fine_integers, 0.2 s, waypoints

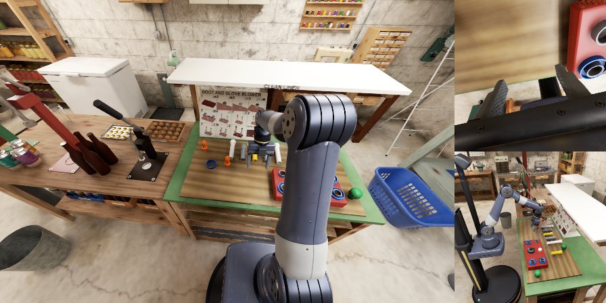R 470 70 134, -32 0 -95, 8 -100 -3, 76. Base. Camera 20 163 703, 68 8 -73, 11 -99 0
47044,6975,13383,-30840,-1262,5118,7561,0,0,0

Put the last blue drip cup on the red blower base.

52099,24651,12383,-30401,-6915,-646,7561,16,2,9
